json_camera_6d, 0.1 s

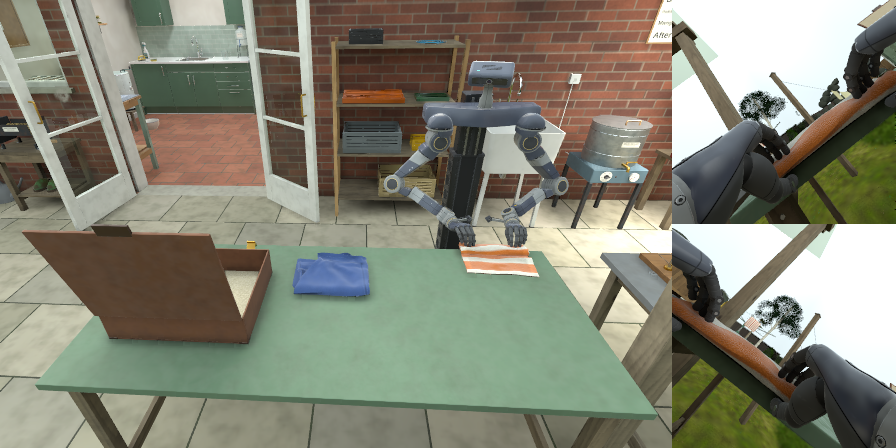R 588 96 1613, 11 90 -41, 11 -42 -90, 32, tips 15 25 124, 21 72 125, 4 72 125, -13 70 122, -28 71 109. L 771 98 1603, -19 90 -39, 20 43 88, 31, tips 15 -25 124, 21 -71 125, 4 -71 125, -12 -69 121, -27 -72 110. Base. Camera 1744, -2 -85 -52
{"right": {"position": [0.588, 0.096, 1.613], "rotation": [0.988, -0.056, 0.145, 0.108, -0.424, -0.899], "gripper": 0.032, "thumb": [0.015, 0.025, 0.124], "index": [0.021, 0.072, 0.125], "middle": [0.004, 0.072, 0.125], "ring": [-0.013, 0.070, 0.122], "little": [-0.028, 0.071, 0.109]}, "left": {"position": [0.771, 0.098, 1.603], "rotation": [-0.961, -0.088, 0.263, 0.202, 0.428, 0.881], "gripper": 0.031, "thumb": [0.015, -0.025, 0.124], "index": [0.021, -0.071, 0.125], "middle": [0.004, -0.071, 0.125], "ring": [-0.012, -0.069, 0.121], "little": [-0.027, -0.072, 0.110]}, "base": [0.000, 0.000, 0.000]}

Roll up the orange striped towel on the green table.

{"right": {"position": [0.589, 0.095, 1.611], "rotation": [0.987, -0.055, 0.152, 0.110, -0.462, -0.880], "gripper": 0.026, "thumb": [0.015, 0.027, 0.125], "index": [0.021, 0.067, 0.125], "middle": [0.004, 0.067, 0.125], "ring": [-0.013, 0.066, 0.122], "little": [-0.028, 0.066, 0.109]}, "left": {"position": [0.769, 0.097, 1.601], "rotation": [-0.960, -0.086, 0.268, 0.199, 0.465, 0.862], "gripper": 0.024, "thumb": [0.015, -0.028, 0.124], "index": [0.021, -0.065, 0.125], "middle": [0.004, -0.067, 0.125], "ring": [-0.012, -0.065, 0.121], "little": [-0.027, -0.067, 0.110]}, "base": [0.000, 0.000, 0.000]}
